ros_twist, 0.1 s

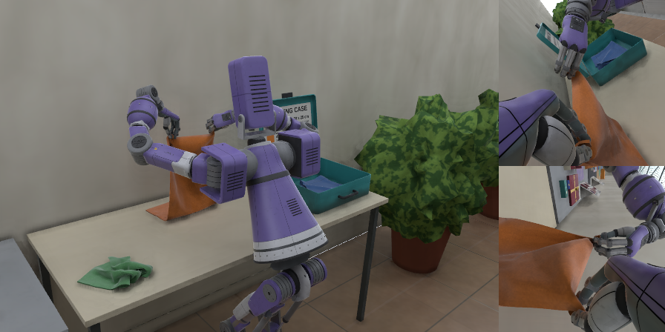R 537 -109 392, 82 -1 -57, 6 100 7, 0, tips 18 44 122, 23 57 126, 3 56 125, -12 51 121. L 542 108 393, 4 0 -100, -8 100 0, 1, tips 16 -44 122, 21 -60 125, 4 -59 125, -13 -54 122. Base. Camera -1104 1024 922, 72 -60 -33, -63 -77 3

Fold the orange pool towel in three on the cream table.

right_twist: {linear: {x: -0.077, y: -0.006, z: -0.078}, angular: {x: 0.00, y: 0.00, z: 0.00}}
right_gripper: {position: 0.000}
right_thumb: {thumb_x: 0.000, thumb_y: 0.000, thumb_z: 0.000}
right_index: {index_x: 0.000, index_y: 0.000, index_z: 0.000}
right_middle: {middle_x: 0.000, middle_y: 0.000, middle_z: 0.000}
right_ring: {ring_x: 0.000, ring_y: 0.000, ring_z: 0.000}
left_twist: {linear: {x: -0.071, y: 0.003, z: -0.079}, angular: {x: 0.08, y: 0.20, z: 0.00}}
left_gripper: {position: 0.000}
left_thumb: {thumb_x: 0.000, thumb_y: 0.000, thumb_z: 0.000}
left_index: {index_x: 0.000, index_y: 0.000, index_z: 0.000}
left_middle: {middle_x: 0.000, middle_y: 0.000, middle_z: 0.000}
left_ring: {ring_x: 0.000, ring_y: 0.000, ring_z: 0.000}
cmd_vel: {linear: {x: 0.000, y: 0.000}, angular: {z: 0.00}}
